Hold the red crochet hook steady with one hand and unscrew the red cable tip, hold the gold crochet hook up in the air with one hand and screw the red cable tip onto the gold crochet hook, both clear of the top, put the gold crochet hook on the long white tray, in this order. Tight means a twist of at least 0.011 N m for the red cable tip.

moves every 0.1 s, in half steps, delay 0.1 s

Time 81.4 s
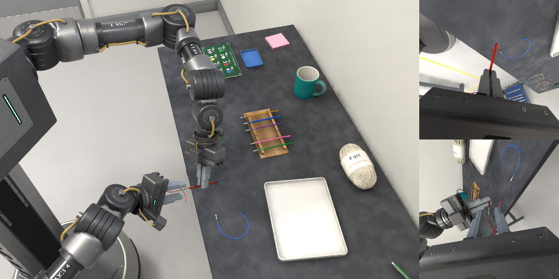C552 R478737393564557552471580448018e404711303 L491750403492586450575472440003e475680495

hold
hold
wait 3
R498500500489492492500
R498500500479480482500
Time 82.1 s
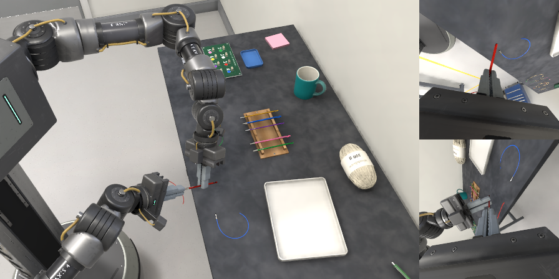C552 R478737393564557552472580447002e404711303 L491750403492586450575472440003e475680495

R498500500465468469500e508470487
R500500498452456459500
R500498498440446451500
R498500500433440444500
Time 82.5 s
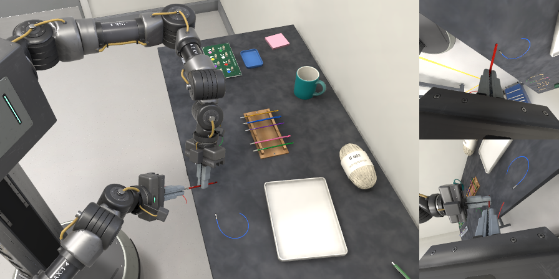C552 R478737393564557552507563423002e406704300 L491750403492586450575472440003e475680495

R498498500429436439500e517446487
R498498500429436441500
R498498498429436441500
R498498500429434439500
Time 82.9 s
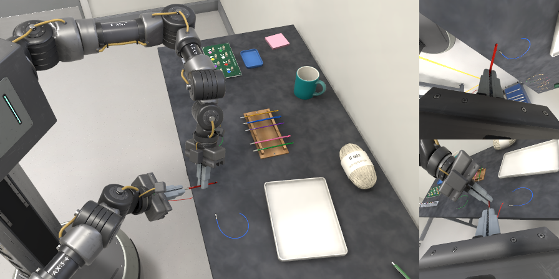C552 R478737393564557552560505420002e409693298 L491750403491586450575472440003e475680495

R498498500429434439500e514444498
R498498500427436441500
R498498500427436439500
R498498500429436439500e513446508
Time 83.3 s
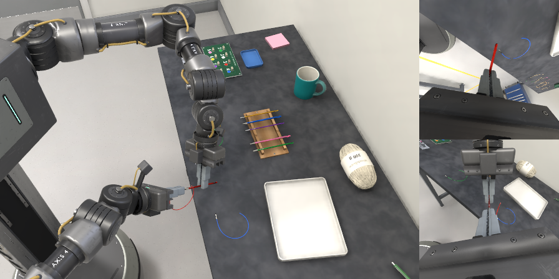C552 R478737393564557552576444469002e412682298 L491750403491586450574472439003e475680495

R498498498429434441500
R498498498429436441500
R498500500429436439500e511446516 Le500502500
R498498500429436439500
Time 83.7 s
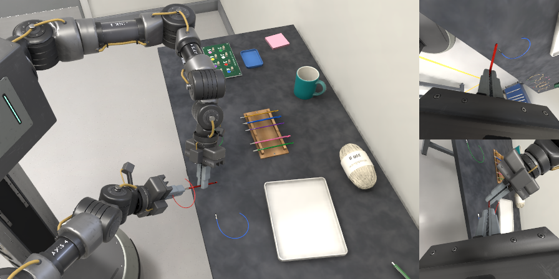C552 R478736393563557552550418529002e415674300 L491750403491586450575472440003e475680495

R498498500429436441500
R498498500427434439500
R498498498427434439500e511448532
R496498497429436441500e506464521
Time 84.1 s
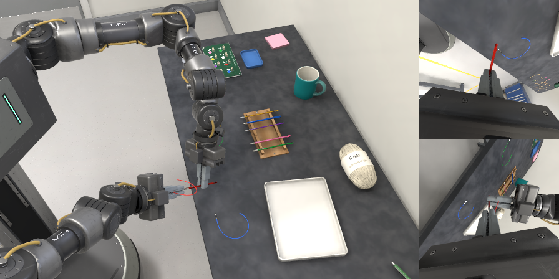C552 R478736393564557552482445582002e418660306 L491750403491586450574472439003e475680495

R496498497429436441500e503488509
R498500498429434439500e500498500
R498500498431436439500e500498500
R496498497429436441500e497500493
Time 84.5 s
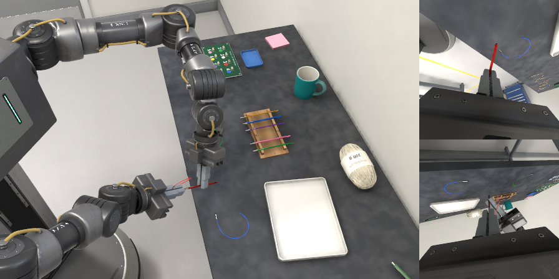C552 R478736393563557552433508574002e418658308 L491750403492586450575472440003e475680495

R496498499436442446500e499504496
R498498500445448454500e499504496
R498498498458462464500
R496498497470472474500e498496498
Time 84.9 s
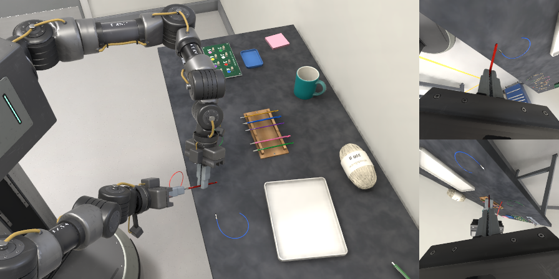C552 R478736393563557552423555534002e418659307 L491749403491586450575472439003e475680495

R496498497484486487500
hold
hold
hold
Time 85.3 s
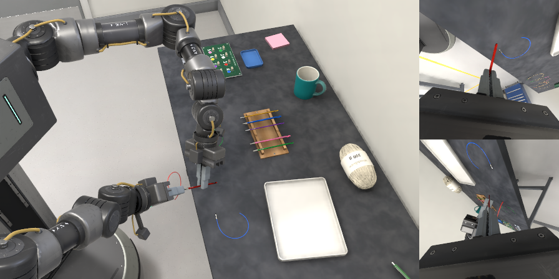C552 R478736393564557552427567515002e418658308 L491749403491586449574472439003e475680495

R500502500502500500526
hold
R500502500
R498498500502502502500
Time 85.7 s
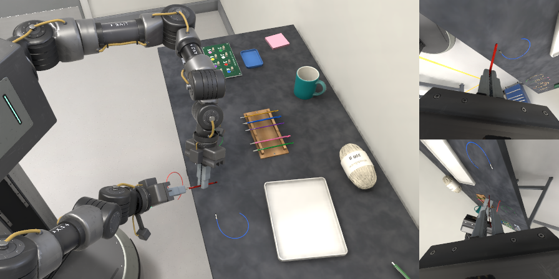C552 R478737393564557552428567515018e418659307 L492750403492586450575472440003e475680495

R491492494505504505500
R484484487509508508500
R475478479514514513500
R470472474521520518500
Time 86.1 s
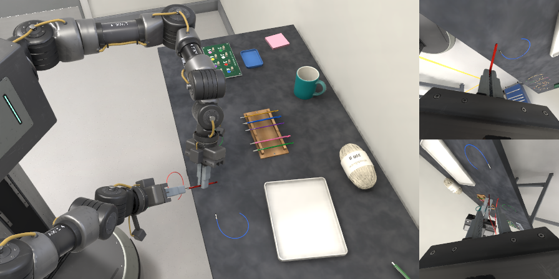C552 R475734391563557552425562523028e416657304 L492750404492586450575472440003e475680495

R470472474525522521500
R474476477528526525500
R486488487542540538500
R494496497558554551500
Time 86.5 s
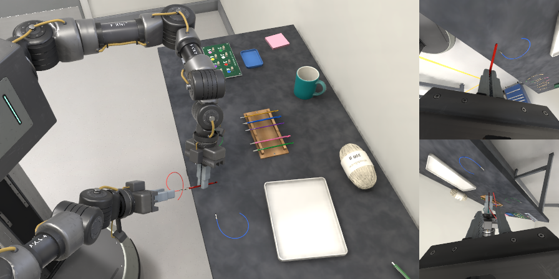C552 R470729386564557552423538552028e412656296 L491750403492586450575472440003e475680495

R500500502567562556500e493532483
R502498500569562557500
R500500500569564559500
R498500500569562559500
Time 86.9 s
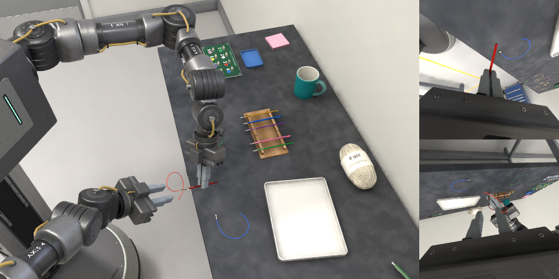C552 R470729386564557552453476585028e410664293 L491750403492586450575472440003e475680495

R500500500569564559500e496534487
R500500498569564559500
R500498500569564559500
R500500500569562559500e493534495
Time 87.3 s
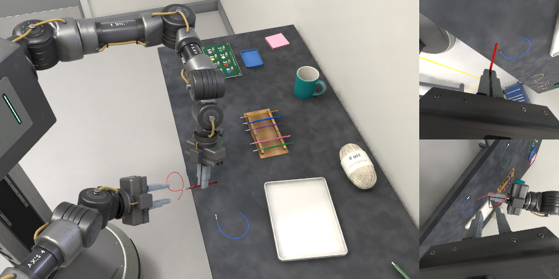C552 R470729386564557552504430572028e409670291 L491750403492586450575472440003e475680495

R500500500569562559500
R502502502565560556500
R510510510551548543500
R521518518536532529500
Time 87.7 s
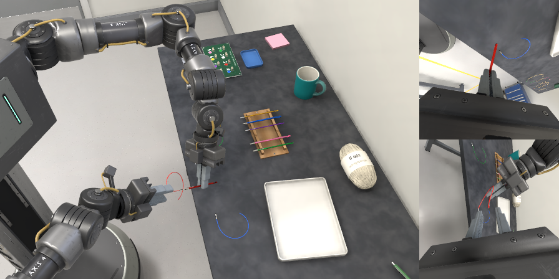C552 R471730387564557552559421515028e408680290 L491750403492586450575472440003e475680495

R526524523527524521500
R528526525523522520500e513530531
R524522523519518518500e513522531
R519518518514514513500e508518522
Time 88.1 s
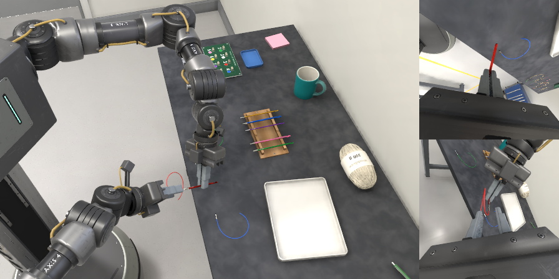C552 R476734391564557552570429493028e410686294 L491750403492586450575472440003e475680495

R510510510509508508500
R505506505506504503500
hold
hold
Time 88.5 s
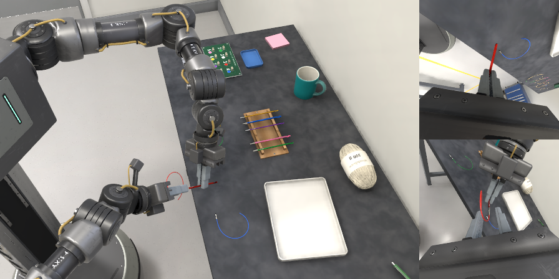C552 R478737393564557552573433484028e411689298 L491750403492586450575472440003e475680495

R498498500500500500500
R498498500500500500472
hold
R500500500
hold
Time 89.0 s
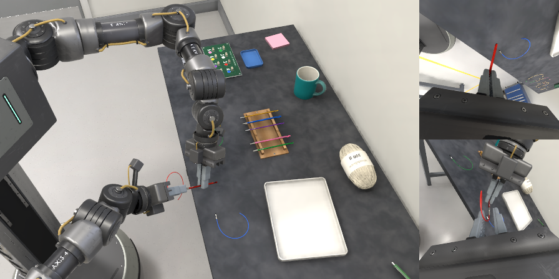C552 R478736393564557552573433484004e411689298 L491750403492586450575472440003e475680495

hold
hold
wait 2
R500500500491492494500
R500500500482484485500
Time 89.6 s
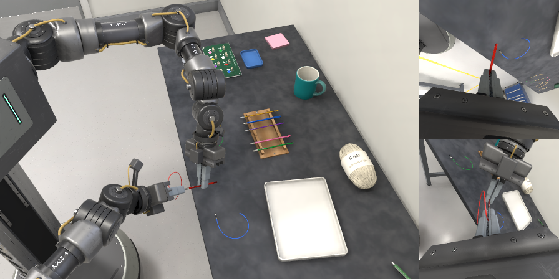C552 R478737393564557552572431488002e411688298 L491750403492586450575472440003e475680495

R500500500470472474500
R498500500459464466500
R498498498450456459500
R498498500443448452500e511452504
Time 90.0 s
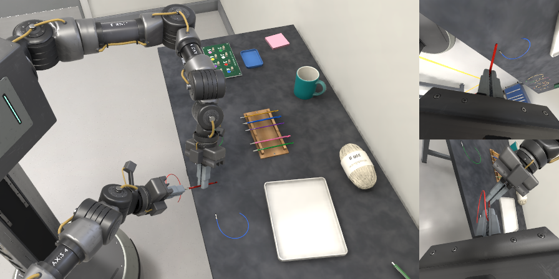C552 R478737393564557552553419524002e412683298 L491750403491586450575472439003e475680495

R500498500440446449500
R498498500442446449500
R498498500442446449500
R498498498442448451500e512450514
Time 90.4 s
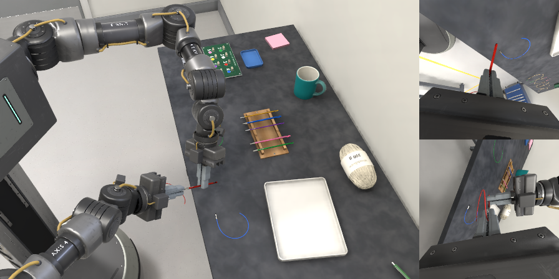C552 R478736393564557552511426567002e414676299 L491750403491586450575472440003e475680495

R498498498447452454500 Le500492502
R498498500454458462500
R498498500465468469500
R498500498475478479500
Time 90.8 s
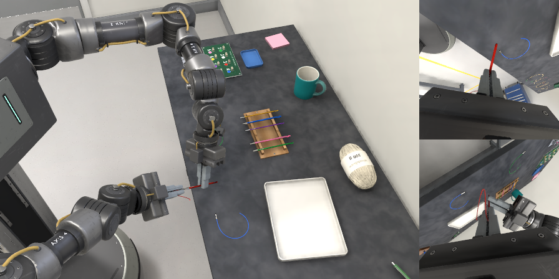C552 R478736393564557552465462585002e416666303 L491750404492586450575472440003e475679495

R500500498488488490500
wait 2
R498500500500500500500
hold
L500500500
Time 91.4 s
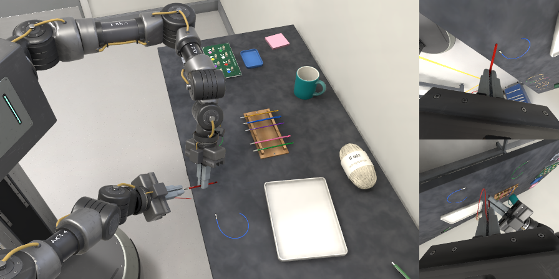C552 R478736393563557552458469585002e416664303 L491750403492586450575472440003e475679495

R498498498 L504502503
R493494495 L510504510
R489490492 L517504519
R488488490 L531504534505504497500
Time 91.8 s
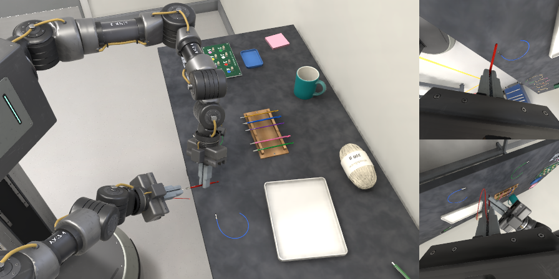C552 R476735392563557552458469585002e416664302 L494750405491586450575472439003e475679495

R488488490 L544504550509510493500
R490488490 L555506566516514489500
R493492493 L563508580521518485500
R497496495498498500500 L566510587525522484500
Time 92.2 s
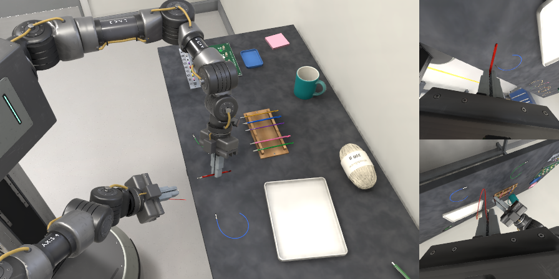C552 R474733390564557552458469585002e415662300 L503752416493590457568473432003e475677496

R498500500496498497500 L568510589527522484500
R500500500497496495500 L569512591527522482500
R500500500495494495500 L571510592527524482500
R500500498493494495500 L571510592527524482500
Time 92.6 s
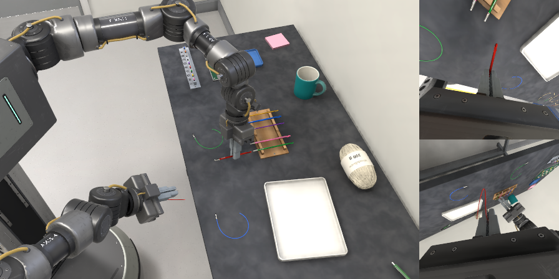C552 R474733390563557552455472585002e414661299 L519754437499597477551480416003e476671493

R498500500493494495500 L571510592527524482500e507480481
R498500500495496495500e501492504 L571510592526522480500e507482485
L570508589526522480500
R500496502498498498500 L565512580525520484500
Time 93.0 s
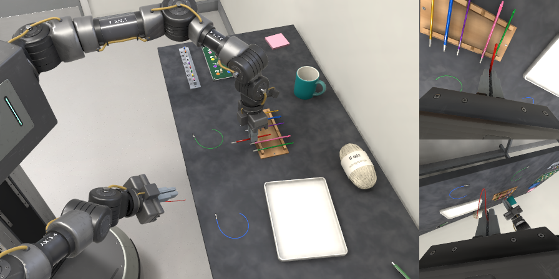C552 R474733390564557552452477585002e414661300 L533756453508599492536489407003e478669490

R498504502 L557526569520518487500
R502498498500500500500 L546532549514514488500
L535540532510508492500
L522540516
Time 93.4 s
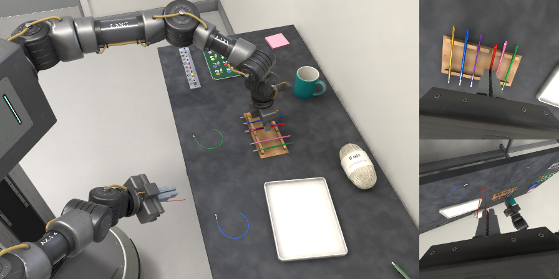C552 R474733390564557552451477584002e415660300 L544761466516599503524499403003e479670485

R498500502 L511536504502502498500
L504528501
R498500500 L500518500
L500510500
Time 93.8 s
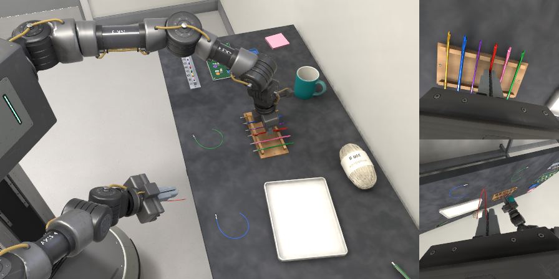C552 R474733390564557552452477584002e415660300 L546769468517598504523500403003e480676480

L500506498
hold
L500500500500500500513
hold
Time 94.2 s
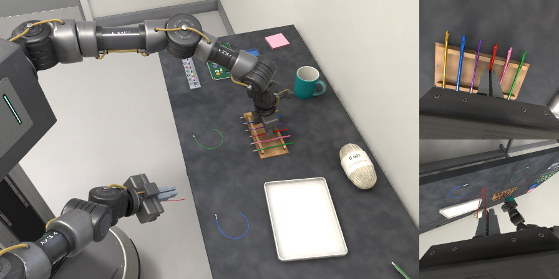C552 R474733390564557552451477584002e415660300 L546770467517598504523500403003e480677480

hold
hold
L498500500
hold
hold
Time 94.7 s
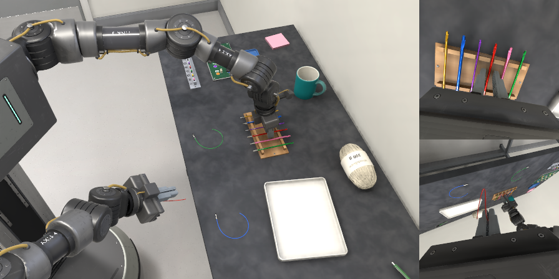C552 R474733390564557552451477584002e415660300 L546770467517598504523500403016e480677480

hold
L500494500
L500486502
L499476506
L496470513
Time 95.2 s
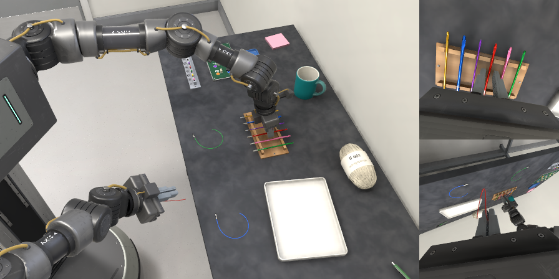C552 R474733390564557552451477584002e415660300 L546768468517598504523500403016e480675481

L490470533
L484474554
L481484572
L478494579
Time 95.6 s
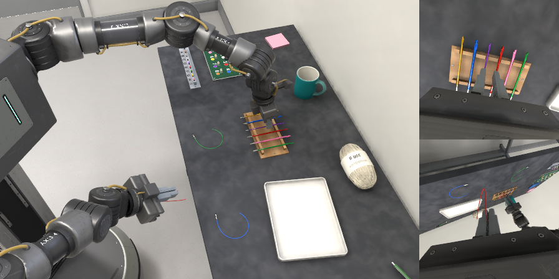C552 R474733390564557552451477584002e415660300 L545763474517598504523500403016e478672488

L482498570
L485498552
L491498529
L496500513
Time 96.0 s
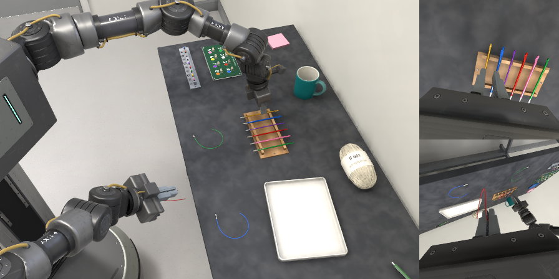C552 R474733390564557552451477584002e415660300 L541762489517598504523500403016e473671500

L500500502
hold
hold
L500502500
L500506500
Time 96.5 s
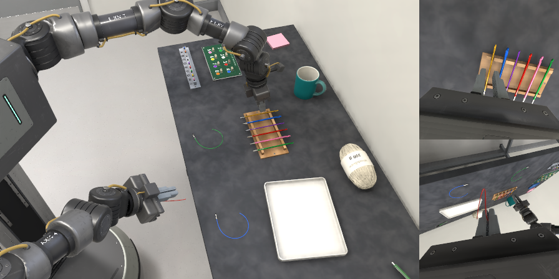C552 R474733390564557552451477584002e415660300 L541762490517598504523500403016e473671500

L500510500
L500516498
L500520498
L498524498
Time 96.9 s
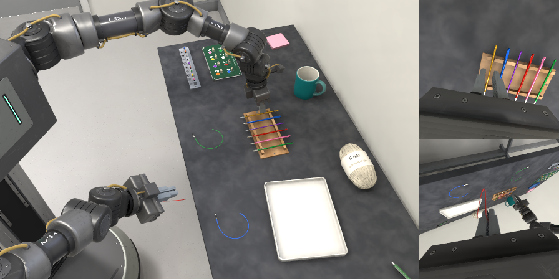C552 R474733390564557552451477584002e415660300 L541764490517598504523500403016e474672500

L498522498
L500518498
L500512498
L500508500
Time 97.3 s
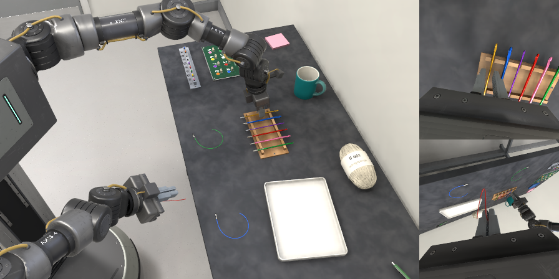C552 R474733390564557552451477584002e415660300 L541769490517598504523500403016e474675498

hold
hold
L500500498500500500484
hold
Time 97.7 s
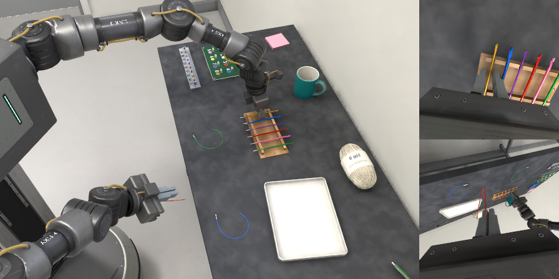C552 R474733390564557552451477584002e415660300 L541770490517598504523500403016e474676498

hold
hold
hold
hold
L498492500
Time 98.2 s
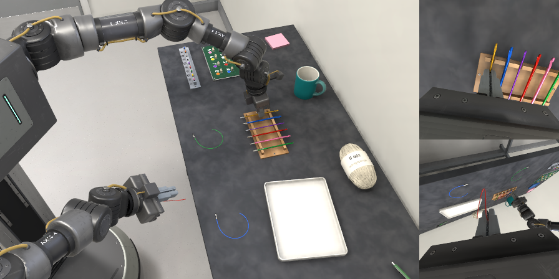C552 R474733390564557552451477584002e415660300 L541770489517598504523500403002e474676498

L496486499
L491474494
L480462486498498502500
L464450475495496503500
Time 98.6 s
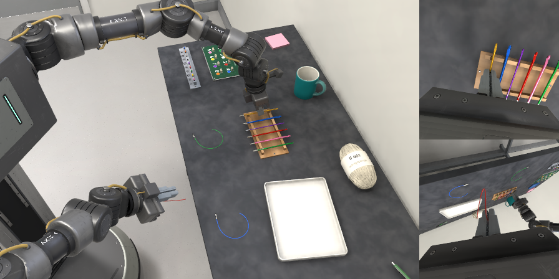C552 R474733390564557552451477584002e415660300 L539765488517598504524500403002e473672501

L449444465493494505500
Re500502500 L440444451491492507500e480464535
L434452438488490510500e484472524
L438466424486486512500e493482515
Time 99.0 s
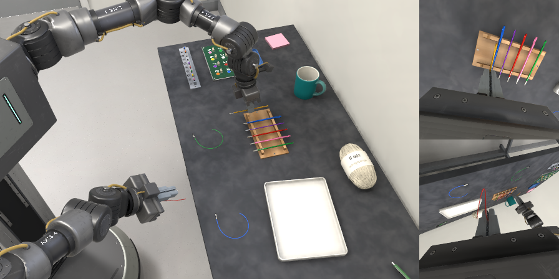C552 R474733390564557552451477584002e415660300 L529755481514599499528495404002e470667508

L444478413481484513500
L452488400479482515500
L455498395477480516500
L458502391477480516500
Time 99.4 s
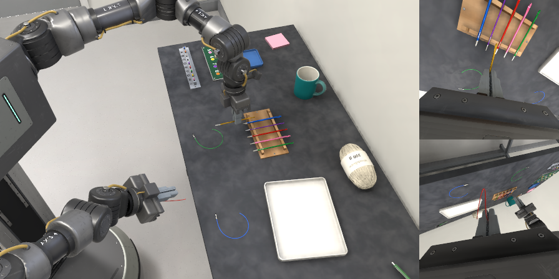C552 R474733390564557552451477584002e415660300 L517751462506599488540487409002e469665509

L458502389477480516500
L459502387477480516500e515514474
L460500390475478514500e509516481
L460500392475478514500e511520482
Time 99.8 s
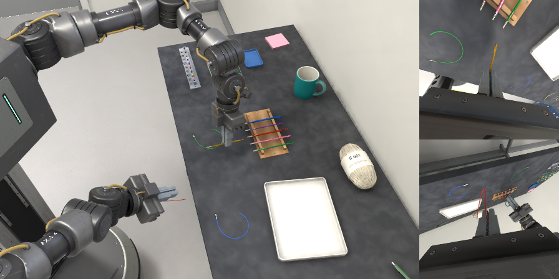C552 R474733390564557552451477584002e415660300 L507751437497595470557477421002e472669503

L460500393477480516500
L460500393477480514500
L461498400480482513500
L462496414482486511500
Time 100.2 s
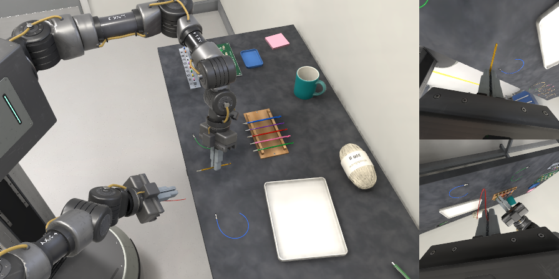C552 R474733390564557552451477584002e415660300 L500751418493590457569473433002e474673499

L463494433486490508500
L469494454493494505500
L479494472
L488498488
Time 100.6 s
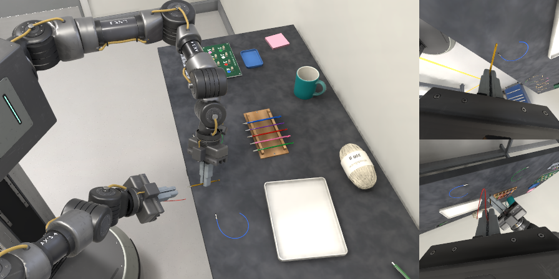C552 R474733390564557552451477584002e415660300 L492750404491586450575472439002e475677495

L495500495
hold
hold
hold
R500500500491492492500
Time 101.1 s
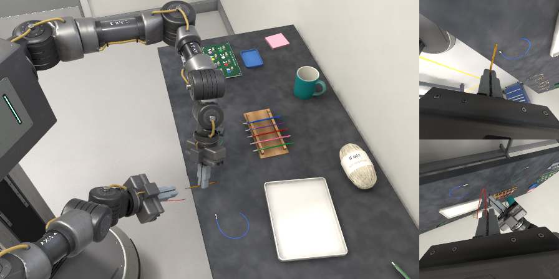C552 R474733390564557552451477584002e415660300 L492750404491586450575472439002e475677495

R500500500481482482500
R502500502466470472500
R500502502456458464500e506470521
R500500502445450454500e505476517
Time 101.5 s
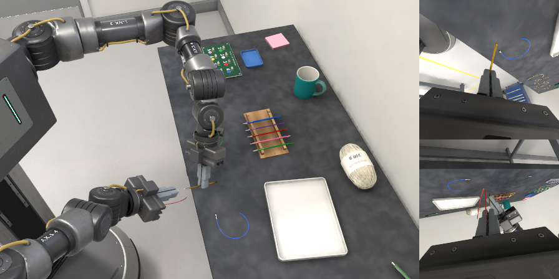C552 R474733390564557552437500577002e415658302 L492750404491586450574472439002e475677495

R502500500438444447500e504486513
R502500500437442444500e500500500
R500500498436440446500e500500500
R500502498434440446500e500500500
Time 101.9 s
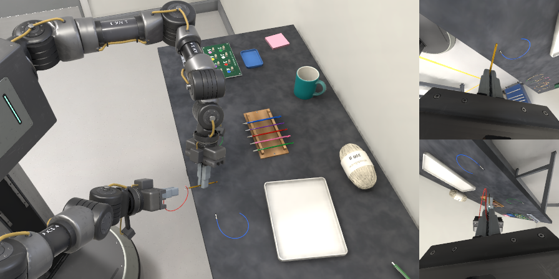C552 R474733390564557552423554535002e416655304 L492750404491586450574472439002e475677495

R502500502435440444500
R500502502442446449500
R500500500449454457500
R500500500459464466500
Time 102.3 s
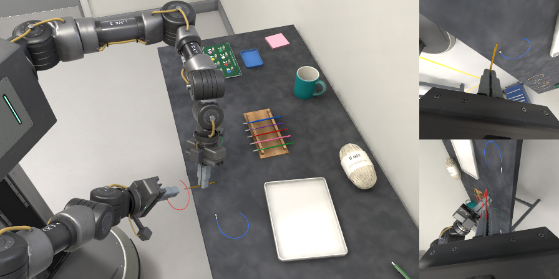C552 R475734390564557552447581476002e416652306 L492750404491586450574472439002e475677495

R500500500472474477500
R500500500486486487500
hold
hold
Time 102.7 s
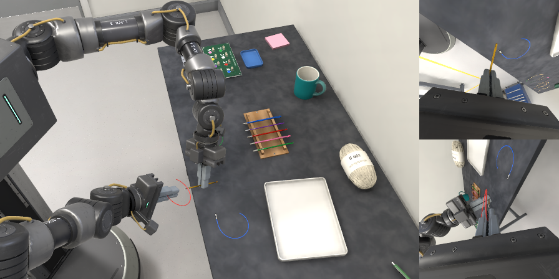C552 R475734390563557552464581454002e417649309 L492750404491586450574472439002e475677495

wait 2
R502500502
R503502505
R507506505
R509508508
